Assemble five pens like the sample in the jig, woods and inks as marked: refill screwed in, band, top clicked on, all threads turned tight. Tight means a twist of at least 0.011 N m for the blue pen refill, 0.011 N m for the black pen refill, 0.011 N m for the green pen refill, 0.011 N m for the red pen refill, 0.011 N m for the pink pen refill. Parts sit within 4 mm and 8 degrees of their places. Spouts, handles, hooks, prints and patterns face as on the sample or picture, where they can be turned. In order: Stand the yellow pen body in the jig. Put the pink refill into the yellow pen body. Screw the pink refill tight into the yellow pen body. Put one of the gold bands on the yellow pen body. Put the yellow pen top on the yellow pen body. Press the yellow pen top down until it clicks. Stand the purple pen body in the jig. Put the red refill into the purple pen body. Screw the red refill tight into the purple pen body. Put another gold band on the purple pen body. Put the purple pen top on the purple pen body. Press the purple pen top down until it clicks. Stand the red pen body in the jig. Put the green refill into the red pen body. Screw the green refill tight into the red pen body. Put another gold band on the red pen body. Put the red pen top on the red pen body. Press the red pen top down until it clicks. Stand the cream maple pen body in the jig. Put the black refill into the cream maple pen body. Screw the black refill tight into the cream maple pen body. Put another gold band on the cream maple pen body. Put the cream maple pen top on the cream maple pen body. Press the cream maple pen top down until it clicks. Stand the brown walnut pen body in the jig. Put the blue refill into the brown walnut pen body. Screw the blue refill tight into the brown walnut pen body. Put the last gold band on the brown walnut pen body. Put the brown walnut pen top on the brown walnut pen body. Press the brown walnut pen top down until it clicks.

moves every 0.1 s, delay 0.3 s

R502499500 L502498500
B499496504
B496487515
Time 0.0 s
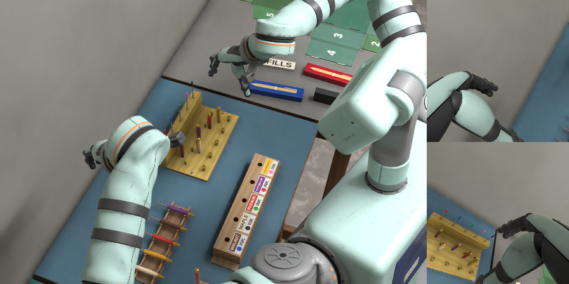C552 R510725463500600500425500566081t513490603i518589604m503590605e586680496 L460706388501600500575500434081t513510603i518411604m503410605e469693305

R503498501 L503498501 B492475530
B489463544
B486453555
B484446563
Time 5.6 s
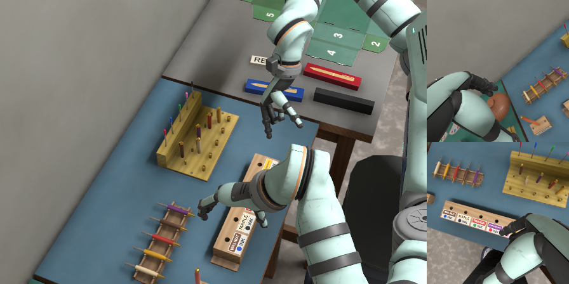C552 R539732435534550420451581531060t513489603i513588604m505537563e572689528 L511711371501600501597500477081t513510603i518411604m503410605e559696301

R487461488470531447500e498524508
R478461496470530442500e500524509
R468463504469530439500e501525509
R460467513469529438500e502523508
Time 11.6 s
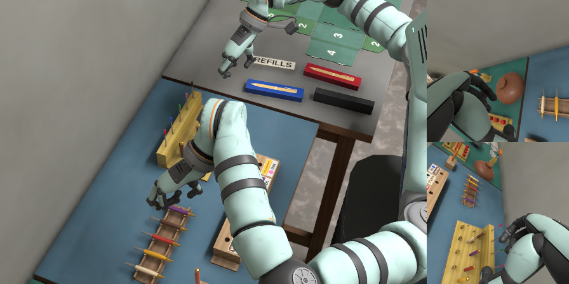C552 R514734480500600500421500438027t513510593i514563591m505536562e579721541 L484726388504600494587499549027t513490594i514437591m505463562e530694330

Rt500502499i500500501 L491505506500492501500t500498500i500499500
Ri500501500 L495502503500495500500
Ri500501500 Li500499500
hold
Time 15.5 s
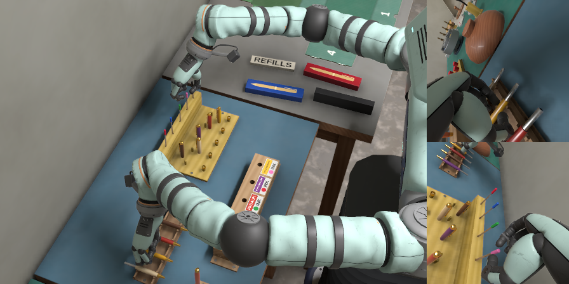C552 R485762488501600500422500438008t515525590i515554592m505536562e567738529 L469784391521598497537495593006t515474590i515447591m505464562e517715362

Ri500495500 Lt500498500i499500500
Rt500502500i500495500 Lt500498500i500499500
Rt499503500i500495499 Lt500501500i501502499
Rt500501500i500499500 Lt500499499i501505498m500500498
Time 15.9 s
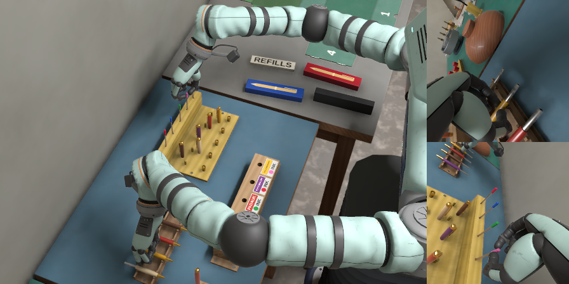C552 R485762488501600500422500438001t515529590i516549592m505536562e567738529 L469784391521598497537495593000t515470590i515451592m505464562e517715362

Rt500501499i500498499 Lt500499498m500500497
Ri501497498m500500498 Lt500498498i500505498
Rt501503498i501496498m500500497 Lm500500497
Lm500500497
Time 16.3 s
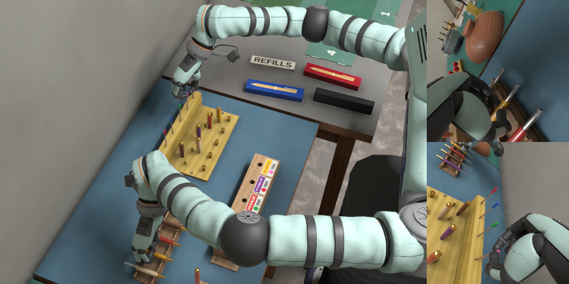C552 R485762488501600500422500438000t515531591i516545592m505536562e567738529 L469784391521598497537495593000t515470590i516451592m505464562e517715362

Rt500503499m500500497
Li501504498m500500497
Rm500500498
R501497500m500500498 L501496500
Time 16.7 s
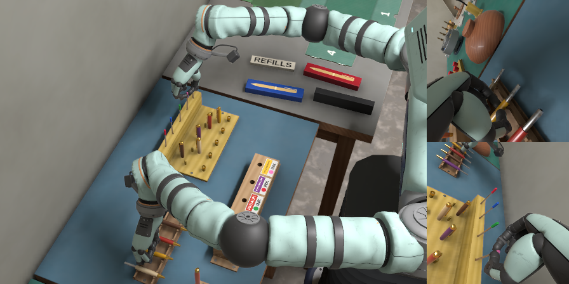C552 R485762488501600500422500438000t515530590i516544592m505536560e567738529 L469784391521598497537495593000t515470590i515452592m506464558e517715362

R501488500 L501489500t500497499m500499498
R502478500 L502480500501501501500
R502471500 L505469502502504502500
R502466498 L508464505504509503500
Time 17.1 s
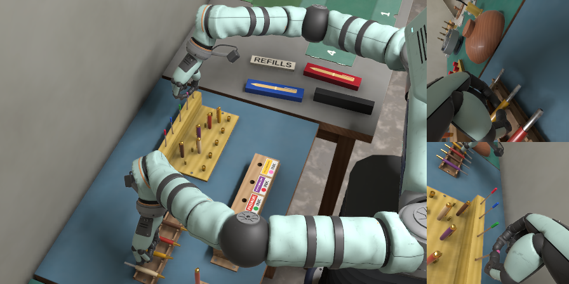C552 R484762488501600500422500438000t515531590i516544592m505537557e567738529 L469784391521598497537495593000t515470590i516452592m506464555e517715362

R505461496 L513471510507518507500
R510460491 L518481514510526510500
R521469480t501503499 L521487516511529511500
R531479470 L521489516511529511500e508507464
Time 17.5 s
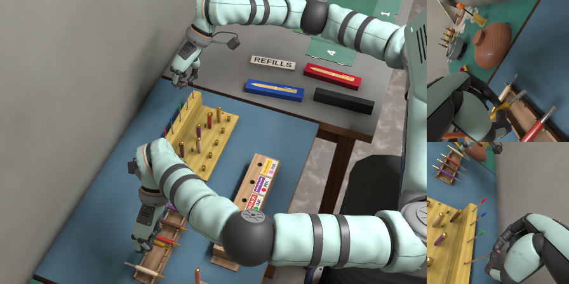C552 R485750488500600500422500438000t515531590i516544592m505537556e565732529 L470772393518598499544493590000t515470590i516453591m506463554e518706358

R536485466t501504498i500496498 L521490516512529511500
R538488464m500501499e503496503 L520491516512529511500
R538489464499499500500 L520491517511529511500
R538489465i501496498m500501499 L520491516511530511500
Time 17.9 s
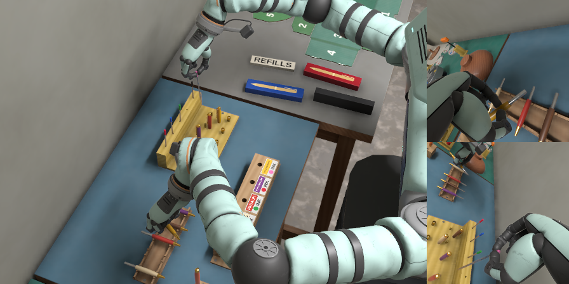C552 R493737480500600500422500438000t515531590i516544592m505537556e566724531 L478766400503599510578492562000t514470590i516453591m506463554e522704342

R539491469499500499500m500500499 L520492516512530511500
R538494474 L520492517513529510500
R531497483 L522493520515528509500
R522499491 L525494522518526507500
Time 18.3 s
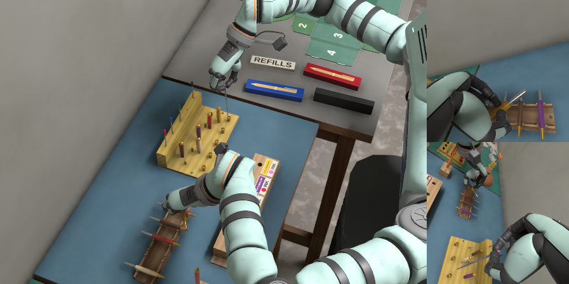C552 R509732464499600500422499438000t515531590i516544592m505537555e567720532 L486762408494596527598500521000t514470590i516453591m506463554e527709328

R512499496 L528496526522520502500
R505499499 L531499529525513496500
L533503530526508490500
L533504530527504486500
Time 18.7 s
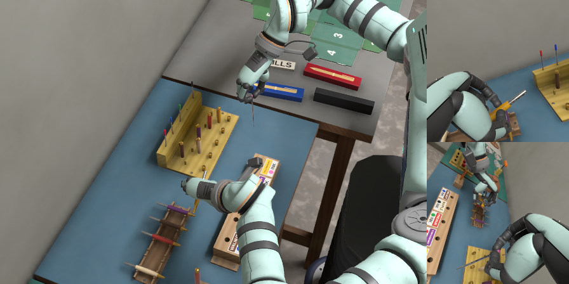C552 R523731456500600499422500438000t515531590i516544592m505537554e569716533 L496759417497587550597514480000t514470590i516453591m506463554e533715318

R501498500 L533504530527502485500
L534504530527501485500
L534505530527501485500e517574520
L532505529525501487500
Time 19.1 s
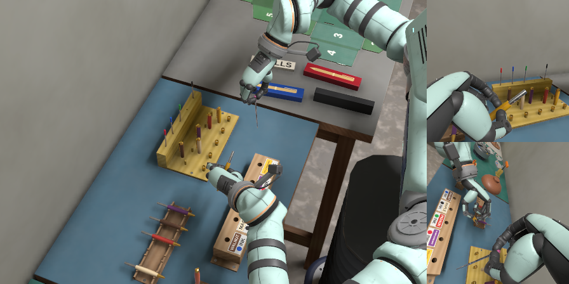C552 R524731456500600499422500438000t515531590i516544592m505537554e569716534 L510759431514561578595513473000t514470590i516453591m506463554e534731317

L524508523517501491500
L516510514510500494500
L509506507
hold
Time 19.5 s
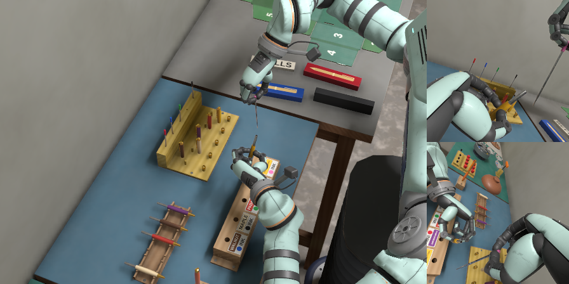C552 R524731456501600499422500438000t515531590i516544592m505537554e569716534 L525759445525522594596503474000t514470590i516453591m506463554e541762325

hold
hold
hold
L502504500505501495500
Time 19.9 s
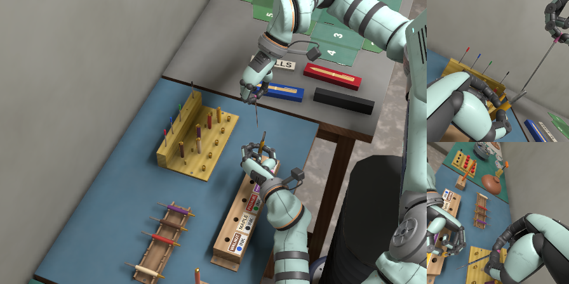C552 R524731456500600499422500438000t515531590i516544592m505537554e569716534 L529762449526512596596500474000t514470590i516453591m506463554e547772330

L503508501509501491500
L502507501507500493500
L501506500503500496500
L501506500501500498500
L501506500
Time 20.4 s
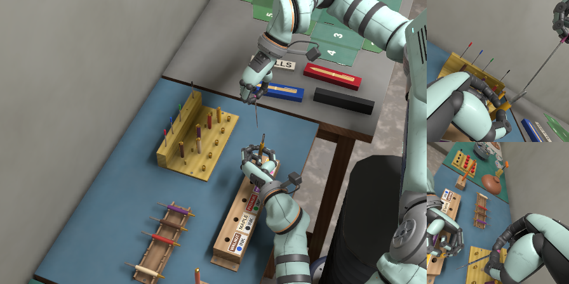C552 R524731456501600499422500438000t515531590i516544592m505537554e569716534 L530764450528504596596495473000t514470590i516453591m506463554e551776330

hold
hold
hold
L502501500500501501500
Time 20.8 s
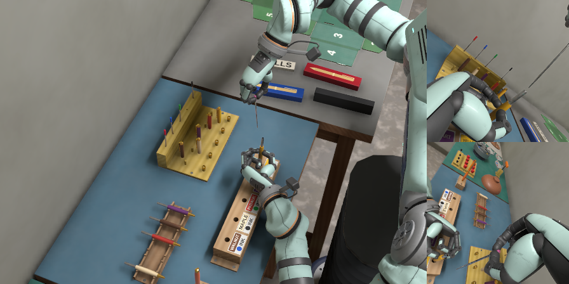C552 R524731456501600499422500438000t515531590i516544592m505537554e569716534 L530767450527500596596492473000t514470590i516453591m506463554e554779331

L503503500
L501503500500500501500
L498501500
L497500499
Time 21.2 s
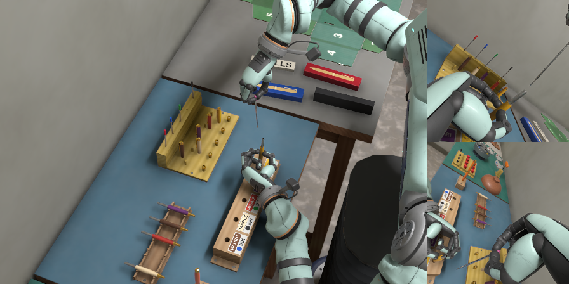C552 R524731456501600499422500438000t515531590i516544592m505537554e569716534 L530768450528500596596493472000t514470590i516453591m506463554e555779331

L499499497
L502499497
L504499498
L503499500
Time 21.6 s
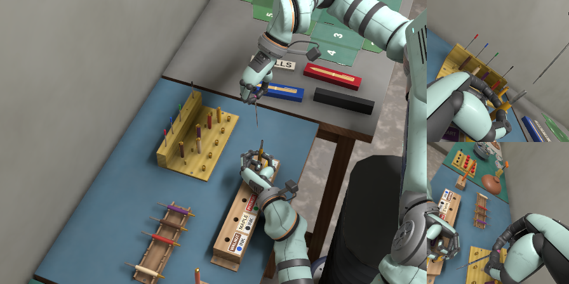C552 R524731456501600499422500438000t515531590i516544592m505537554e569716534 L529769450528500596596494472000t514470590i516453591m506463554e555779331

L501499502
L500500502t501497499
L501501501
L501502500
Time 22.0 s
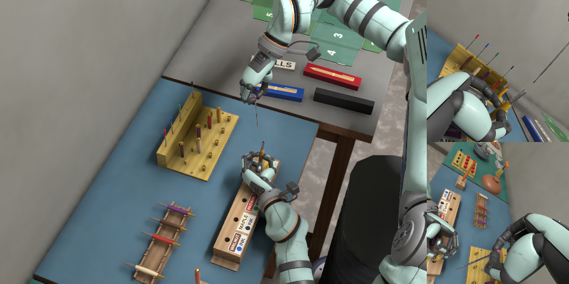C552 R524731456501600499422500438000t515531590i516544592m505537554e569716534 L530769449528500596596494472000t514470590i516453591m506463554e556779330

L501503500
hold
L500501500
hold
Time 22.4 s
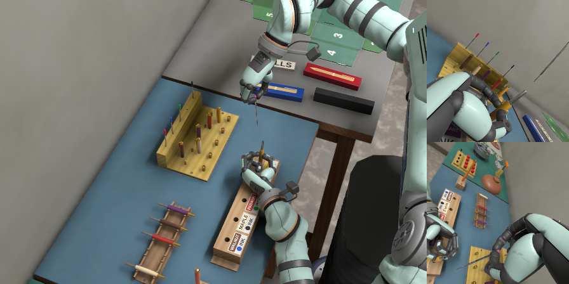C552 R524731456500600499422500438000t515531590i516544592m505537554e569716534 L530770450528501596596493472000t515470590i516453591m506463554e556780331

hold
L499500498
L499500497503502499500
L498500496
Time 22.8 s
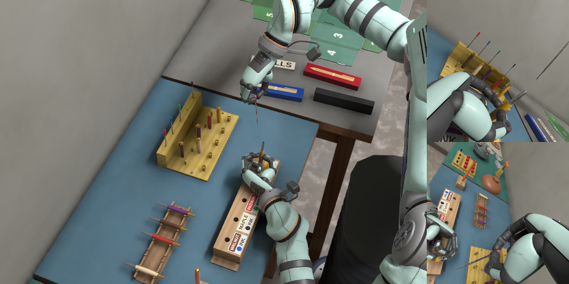C552 R524731456501600499422500438000t515531590i516544592m505537554e569716534 L530771450527502596596493473000t515470590i516453591m506463554e556780330

L497501496502502499500
L498501496
L498500497
hold
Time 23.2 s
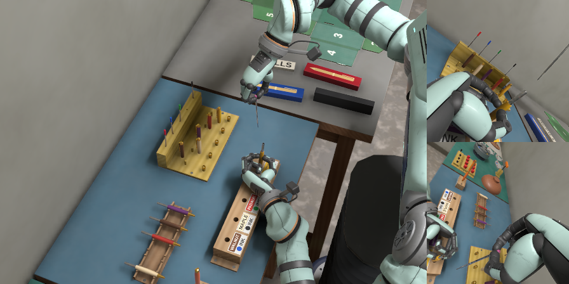C552 R524731456500600499422500438000t515531590i516544592m505537554e569716534 L530771449528502596596492473000t515470590i516453591m506463554e556779330

hold
L497501498502503500500
L495502497502503499500
L497503496
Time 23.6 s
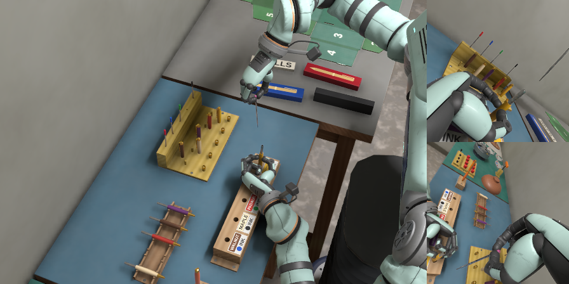C552 R524731456500600499422500438000t515531590i516544592m505537554e569716534 L530771448527502596596491473000t515470590i516453591m506463554e556779329

L500503496
L501503499
L501502502
L499501503503503500500
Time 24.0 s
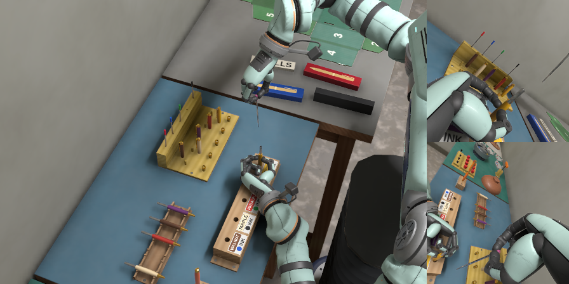C552 R524731456500600499422500438000t515531590i516544592m505537554e569716534 L529771448526502596596490474000t515470590i516453591m506463554e556779329

R501499499 L496501503502503500500
R504501494499500502500 L495501501502503501500
R506503488499500505500 L495501499501504502500
R507505485499500506500 L498501498
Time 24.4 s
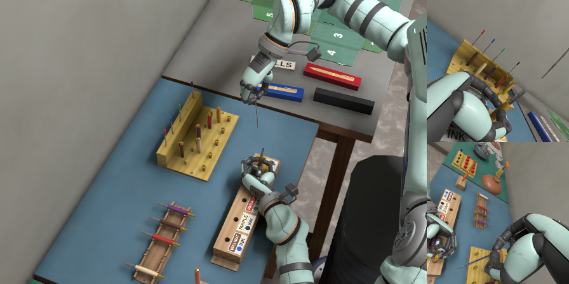C552 R524731456500600499422500438000t515531590i516544592m505537554e569716533 L530772448527504596596489473000t515470590i516452592m506463554e555779329

R508505483498500505500 L500500497500505501500
R507507485499500504500 L500501499495506503500e479479495
R506508488 L499500501491506504500
R505505494499500501500 L499499501491505504500
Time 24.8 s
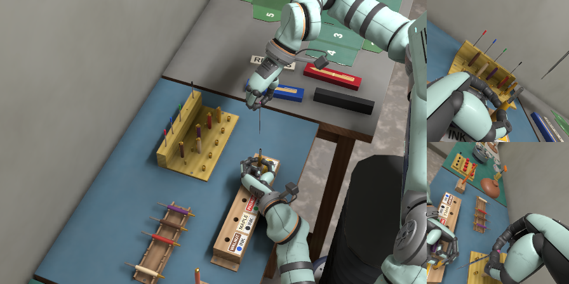C552 R526733452494600498422494438000t515531590i516544592m505537554e568717532 L529773448526506596596490475000t515470590i516452592m506463554e555778329

L501499500492503503500
L501499500495502502500
hold
hold
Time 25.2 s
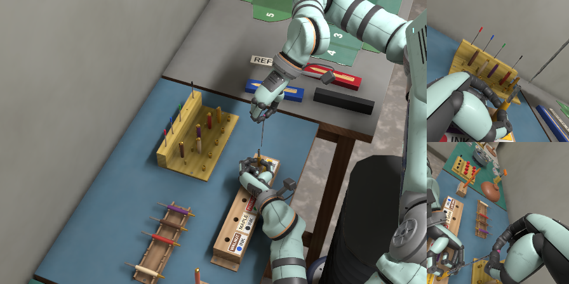C552 R528736447490599497422490438000t515531590i516544592m505537554e566719531 L529774448530518594595490472001t515471591i516453591m506463554e547770328

R499502500
R497505500e498510498
R498506501e499511498
R500507501
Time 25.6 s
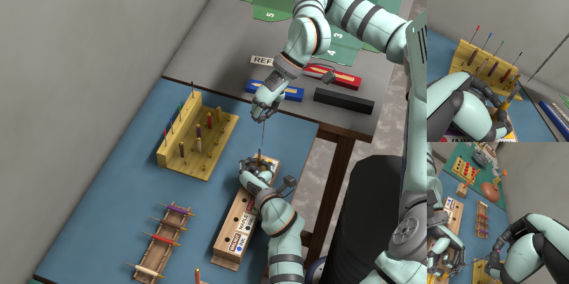C552 R528736447490599496422490438000t515531590i516544592m505537554e566719531 L529774448531522593595491471001t515471591i516453591m506463554e544768328

R501507500
R501507499
hold
hold
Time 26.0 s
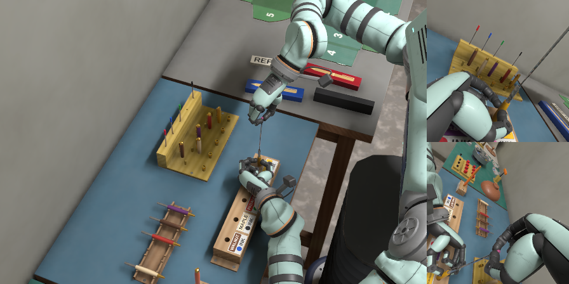C552 R527739447490599496422490438000t515531590i516544592m505537554e566723531 L529774448531522592595491470001t515471591i516453591m506463554e545767328

R502499500
hold
R501500500501500500500
R499508498503500498500
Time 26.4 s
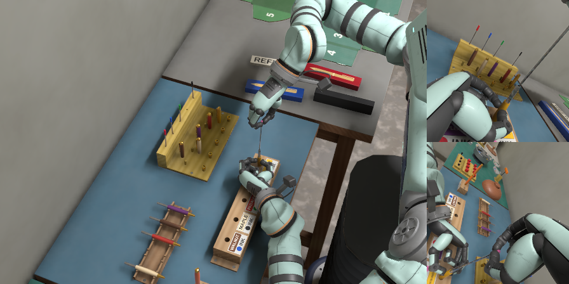C552 R527741447490599496422490438000t515531590i516544592m505537554e566724531 L529774448531522592595491470001t515471591i516453591m506463554e545767328

R497518496505499496500
R499524497
R502526499501500499500
R503525500
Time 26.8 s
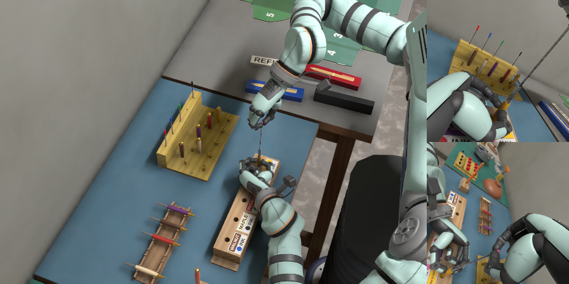C552 R527743447492600498422492438000t515531590i516544592m505537554e566724530 L529774448531522592595491470001t515471591i516453591m506463554e545767328

R503523501 Lt501495498i500503499
R502516500
R502510500e502513499
R502508500e502512499
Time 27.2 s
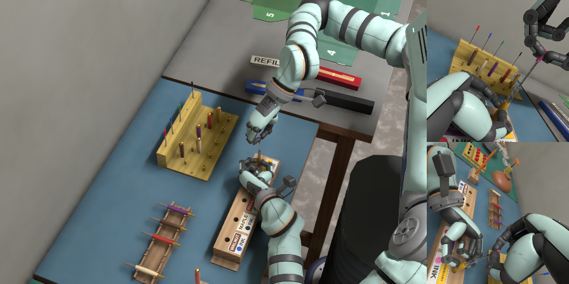C552 R527755446495600501422497437000t515531590i516544592m505537554e566731530 L529774448531522592595491470001t515471591i516453591m506463554e545767328

R502507500
R504503501 L502498500
R507500502 L504498501
R509499502 L505499501
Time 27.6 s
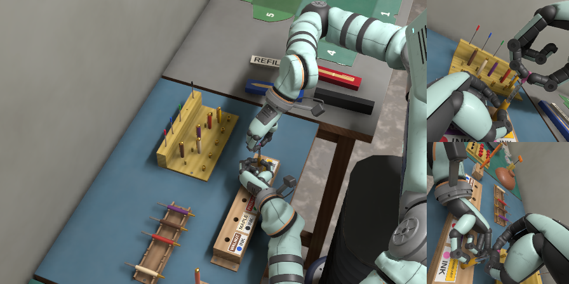C552 R527761447494600501422497437000t515531590i516544592m505537554e567737530 L529774448531522592595491470000t515470591i515452592m506463554e544768328

R508500502 L504499501
R505500501t501503499
Ri500496498
R503499501m500500501 L503498500
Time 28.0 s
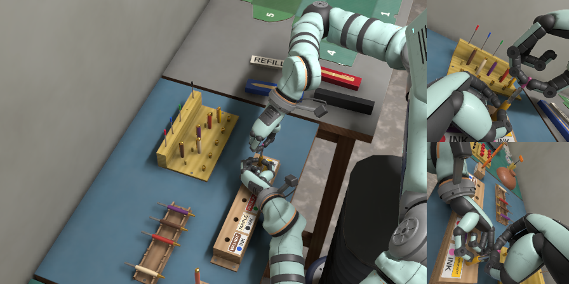C552 R529762447494600501422496437000t515531590i516544592m505537554e568737531 L530774448531522593595491471000t515470591i515452592m506463554e545768328

Ri501495497
R502498500t501503499
Rm500500499
hold
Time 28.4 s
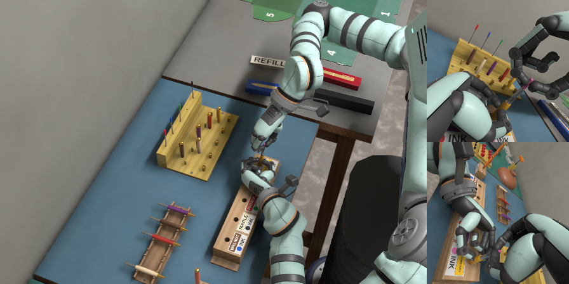C552 R530762447494600501422496437000t515531590i516545592m505537555e569737531 L530774448531522593595491470000t515470590i515452592m506463554e545769328

hold
hold
hold
hold
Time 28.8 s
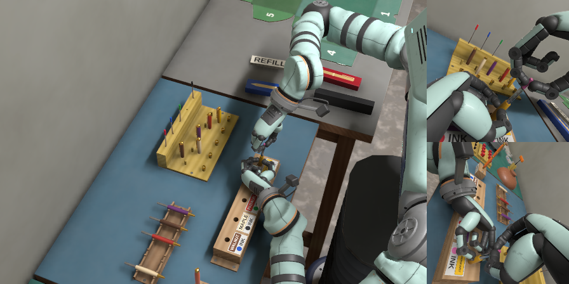C552 R530762447494600501422496437000t516532590i516545592m505537554e569737531 L530774448531522593595491470000t515469590i515451592m506463554e545769328

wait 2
Rt500501500i500497499 Lt500497498i501505497
Rt500499500i500501500
hold
Rt500498500i500502500
Rt500497500i500502500
Rt500496500i500504500
hold
Rt500499500i499504499m500499503
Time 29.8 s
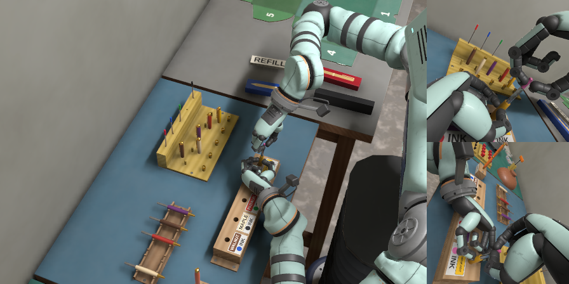C552 R530762447494600501422496437000t515531590i516547593m505537554e569737531 L530774448531522592595491470000t515469590i515451592m506463554e545769328

Rm500500505
Rm500499506
R501499500499498498500m500500505
R501500501499494495500t499500500
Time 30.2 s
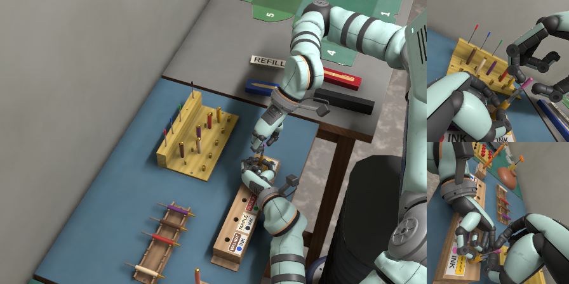C552 R530762448494600501422496437004t515527590i516550592m505537555e569737531 L530774448531522592595491470000t515469590i515451592m506463554e545769328

R499501502499486495500
R495502503500476498500m500500501 Lt500498499i501506497
R494501501500467500500e500513496
R495499496500460500500e492512488
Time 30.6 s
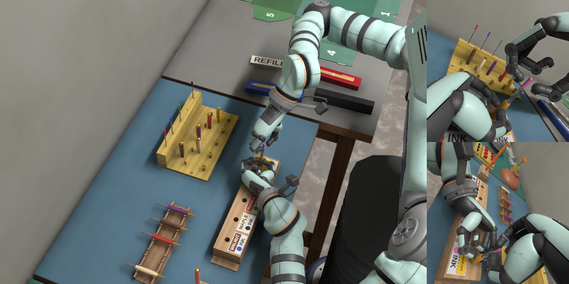C552 R530762448498600500425499434004t515527590i515552592m505536561e569737532 L530774448531522592595491470000t515469590i515451592m506463554e545769328

R497499488500459500500
R501498480500462501500
R503499480500472501500
R503500486500485500500
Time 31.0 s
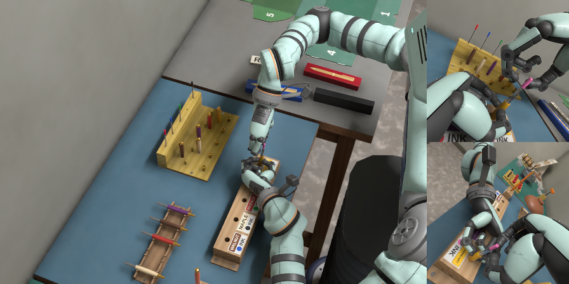C552 R528763448501600500464500407004t514527590i515552592m505536562e569742530 L530774448531522592595491471000t515469590i515451592m506463554e545769328

R505500493500494500500 L502499500
R510499498
R510499502
R505499505
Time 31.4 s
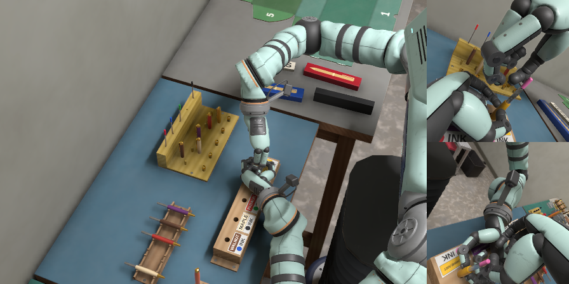C552 R528764440501600500505500400004t514527590i515552592m505536562e562742521 L530774448531522592595491470000t515469590i515451592m506463554e545769328

R502499507t504499501
R502499508t505499501
R502499508
R503500508t505498501
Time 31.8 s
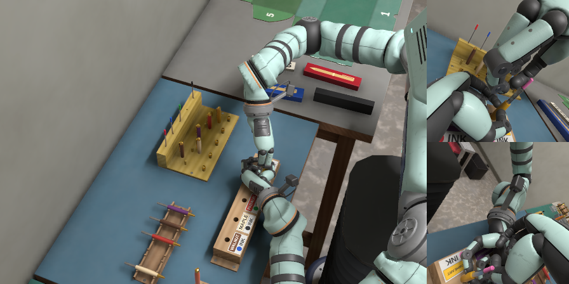C552 R530764440500600500507500400004t511528590i515552592m505536562e562742522 L530774448531522592595491470000t515470590i515452592m506463554e545769328

R500500506t506497501
R495499502t506496502
R495498495t506495502
R500497488
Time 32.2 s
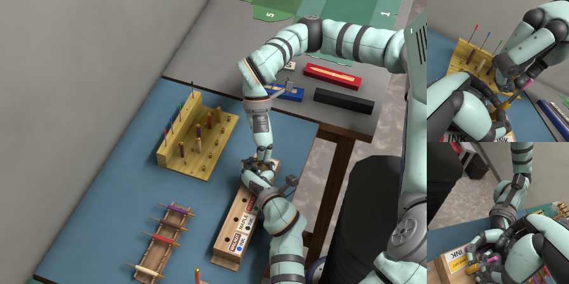C552 R530764443501600500507500400002t512530590i515552592m505536562e564742524 L530774448531522592595491470000t515470590i515452592m506463554e545769328

R505497488
R510498494t501500500
R510499501t500501499
R507499504t502502499
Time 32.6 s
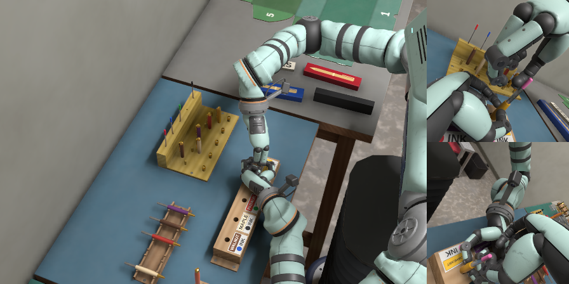C552 R528764441501600500507500400007t518525591i515552592m505536562e562742521 L530774448531522592595491470000t515470590i515452592m506463554e545769328

R504499506t503502499
R503500508t504501500
R503500509t505500500
R503500509
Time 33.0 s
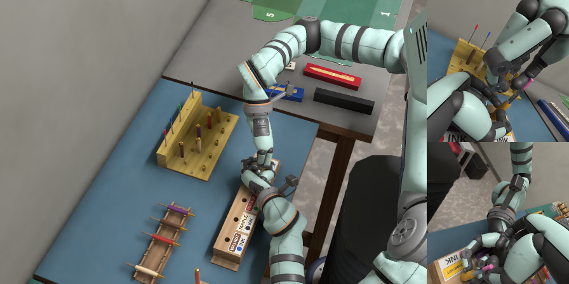C552 R530764440501600500507500400006t513525591i515552592m505536562e562742522 L530774448531522592595491470000t515470590i515452592m506463554e545769328

R500499507
R495499503t506496502
R495499501
R498498500t503496502e499505497
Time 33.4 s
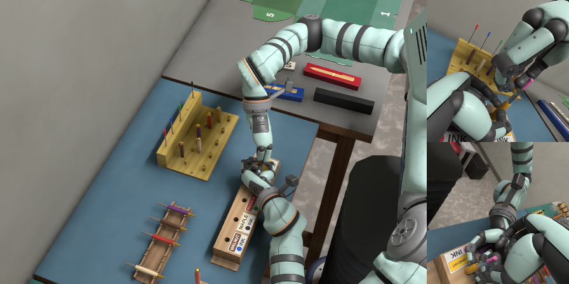C552 R529764443501600500507500400002t513530589i515552592m505536562e564742524 L530774448531522593595491470000t515470590i515452592m506463554e545769328

hold
Rt500498501
hold
R502499496t499499500
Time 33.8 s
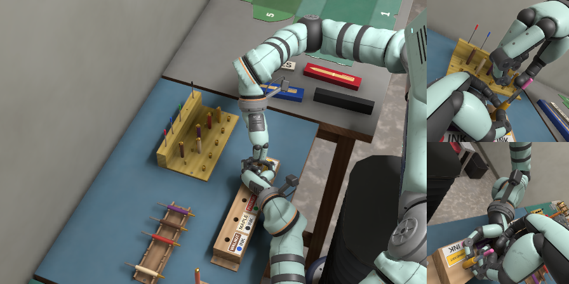C552 R527764444501600500507500400005t518527590i515552592m505536562e563742523 L530774448531522592595491470000t515470590i515452592m506463554e545769328

R504498488t498499500 Lt500498500i501506496
R507498487t498500500
R511498494t498501500
R510498501t499502499
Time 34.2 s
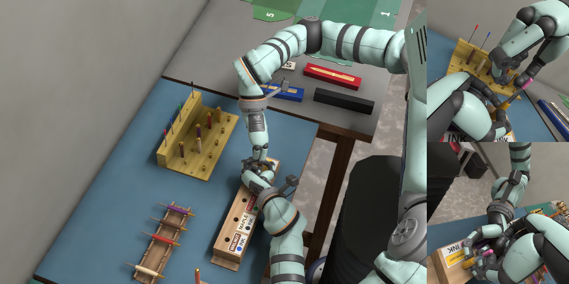C552 R527764443500600500507500400006t518525591i515552592m505536562e563743522 L530774448531522592595491470000t515470590i515452592m506463554e545769328

R505499504t501503499
R503499506
R503499508t504502500
R503499508
